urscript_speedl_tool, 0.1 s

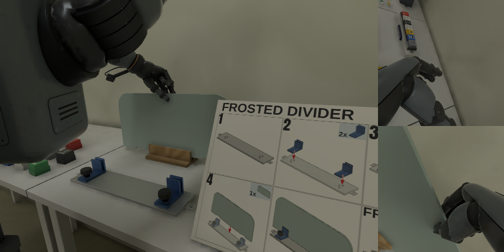R -81 132 829, 54 82 -19, 45 -8 89, 2, tips 16 39 123, 24 57 124, 6 57 125, -13 40 60. L -444 -10 883, 77 38 51, 63 -40 -66, 96, tips 17 13 122, 29 -106 123, 6 -107 125, -18 -107 121. Base. Camera 363, -1 28 96, 100 5 0

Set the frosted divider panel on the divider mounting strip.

speedl(in_tool([-0.067, 0.011, -0.098, 0.00, 0.00, 0.00]), a=5) # right
rq_move(255) # right
set_thumb([0.000, 0.000, 0.000]) # right
set_index([0.000, 0.000, 0.000]) # right
set_middle([0.000, 0.000, 0.000]) # right
set_ring([0.000, 0.000, 0.000]) # right
speedl(in_tool([0.000, 0.000, 0.000, 0.00, 0.00, 0.00]), a=5) # left
rq_move(0) # left
set_thumb([0.000, 0.000, 0.000]) # left
set_index([0.000, 0.000, 0.000]) # left
set_middle([0.000, 0.000, 0.000]) # left
set_ring([0.000, 0.000, 0.000]) # left
set_base([0.000, 0.000, 0.00])
